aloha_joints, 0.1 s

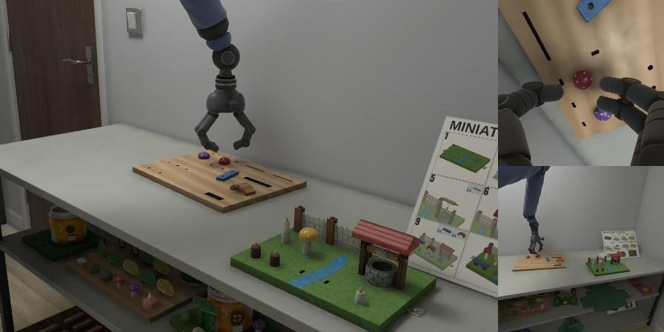R joints -39 133 2 100 -41 24 -6, 689 -642 60, -1 -1 -100, -70 72 0, 45, tips 0 -35 158, 15 33 160, -15 33 160. Torso joints 609. Base. Camera -589 -1388 475, 85 44 -30, 47 -88 2
[-0.677, 2.324, 0.040, 1.747, -0.721, 0.425, -0.106, 0.30, 0.000, -0.035, 0.158, 0.015, 0.033, 0.160, -0.015, 0.033, 0.160, 0.609, 0.000, 0.000, 0.000]

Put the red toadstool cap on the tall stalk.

[-0.693, 2.320, 0.044, 1.746, -0.713, 0.413, -0.104, 0.30, 0.000, -0.035, 0.158, 0.015, 0.033, 0.160, -0.015, 0.033, 0.160, 0.609, 0.000, 0.000, 0.000]
